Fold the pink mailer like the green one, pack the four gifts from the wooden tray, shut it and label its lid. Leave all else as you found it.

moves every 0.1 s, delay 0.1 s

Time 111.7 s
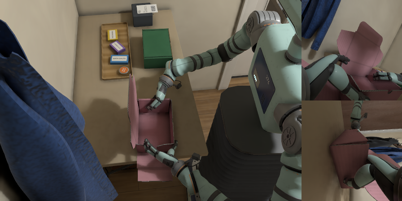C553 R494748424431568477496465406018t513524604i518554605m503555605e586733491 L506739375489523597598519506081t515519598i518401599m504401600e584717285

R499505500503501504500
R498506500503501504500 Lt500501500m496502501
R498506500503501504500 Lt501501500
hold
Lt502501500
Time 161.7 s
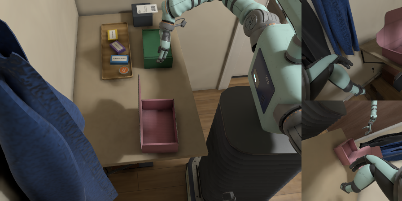C553 R506712464466594500500500400045t513510604i517568605m503568605e577674530 L522719307495587549600505501066t513500605i518421606m503422605e614661263

hold
hold
hold
hold
R502499501 L502499499
hold
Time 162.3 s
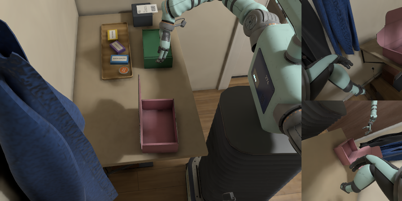C553 R506712464466594500500500400045t513510604i517568605m503568605e577674530 L522719307495587549600505500066t513500605i518421606m503422605e614661263

hold
hold
B500497501
B500486505
B501471511
B502458516
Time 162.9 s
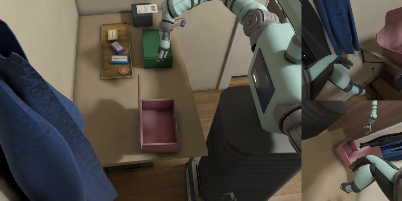C553 R505711465466594500501501400045t513510604i517568605m503568605e575674535 L523720308495587550600505501066t513500605i518421606m503422605e616661270

B503449520
R501501507 B503446521
B503449520
B502457517
B501470512
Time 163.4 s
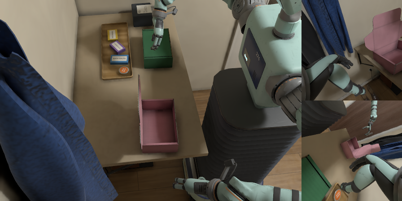C553 R498712488466594496508499400045t513510604i517568605m503568605e563674560 L528718333491587548599505509066t513500605i518421606m503422605e624661298

L502501493 B500485506
hold
hold
hold
hold
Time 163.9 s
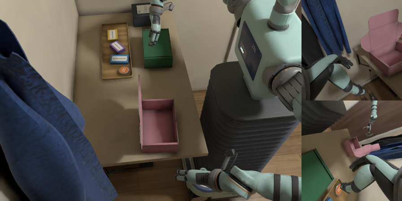C553 R497712490466594497510500401045t513510604i517568605m503568605e561674563 L529719335490587549599506511066t513500605i518421606m503422605e625661301

hold
hold
hold
hold
R488503512499511498500i500501500m500501500
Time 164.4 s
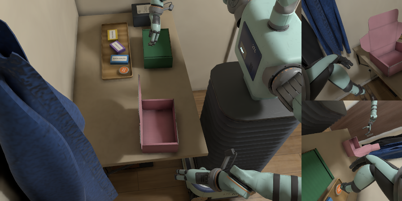C553 R497712491466594496510500401045t513510604i517568605m503568605e561674563 L529719336490587548599505510066t513500605i518421606m503422605e625661302

R475508526497522496500t500494500i500506500m500507500
R470510531496525496500t500490500i500510500m500510500
R470510532496526496500m500509500
R470510532496527496500
R470510531496526496500
